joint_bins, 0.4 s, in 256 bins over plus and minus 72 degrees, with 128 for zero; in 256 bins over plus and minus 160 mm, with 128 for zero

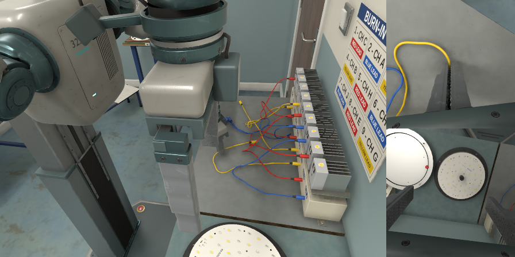R joints -22 132 31 121 -55 73 -135, 463 -331 473, 0 0 -100, 0 100 0, 128. L joints 49 39 -91 127 41 -94 124, 411 175 27, 14 10 -98, -59 81 0, 3. Torso joints 832. Base. Camera 522 -538 720, -22 75 -62, 97 21 -9

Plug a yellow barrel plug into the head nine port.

128 128 128 128 128 128 128 255 124 127 121 136 120 125 130 0 128 128 128 128
